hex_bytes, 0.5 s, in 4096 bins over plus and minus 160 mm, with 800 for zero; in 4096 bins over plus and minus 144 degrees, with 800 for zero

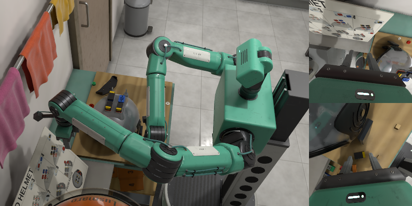R 72 1288 840, -19 93 31, 85 -1 52, 53. L -215 1038 689, 0 100 0, 11 0 99, 45. Base. Camera 1350, 7 75 65, 100 -10 0

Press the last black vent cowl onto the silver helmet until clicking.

8027DB8BE8048007F285880080080080080080096D800800800
